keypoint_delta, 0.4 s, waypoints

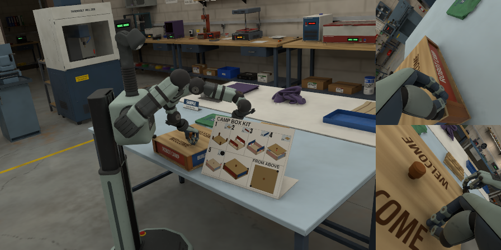R -47 709 1662, 0 100 0, 86 0 51, 0, tips 9 34 101, 19 38 104, 4 42 104, -9 35 51. L 171 706 1733, 0 100 0, 75 0 -66, 0, tips 9 -38 101, 18 -41 102, 7 -46 103, -9 -36 47. Base. Camera 1613, -3 34 94, 99 10 0

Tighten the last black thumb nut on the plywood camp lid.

R501502500495500497503500502t500501500i502501501m500503502r500500500 L499500499504500497497500503t503504504i502496504m498498502r500502508 B500500500
